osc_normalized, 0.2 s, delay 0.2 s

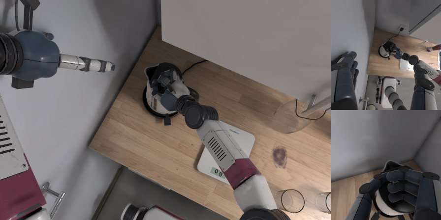R 652 270 233, 33 79 -51, 94 -31 13, 0, tips 0 2 144, 23 11 109, 0 11 108, -23 11 108. L 503 361 601, 53 -13 -84, 6 -98 19, 126, tips 0 76 145, 23 -74 147, 0 -74 147, -23 -74 147. Camera 353 87 1088, 25 13 -96, 44 -90 0

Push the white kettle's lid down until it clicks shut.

[-0.101, -0.097, 0.110, -0.012, -0.012, -0.030, 1.00, 0.000, 0.000, 0.000, 0.000, 0.000, 0.000, 0.000, 0.000, 0.000, 0.000, 0.000, 0.000, 0.000, 0.000, 0.000, 0.000, 0.000, 0.000, -1.00, 0.000, 0.000, 0.000, 0.000, 0.000, 0.000, 0.000, 0.000, 0.000, 0.000, 0.000, 0.000]
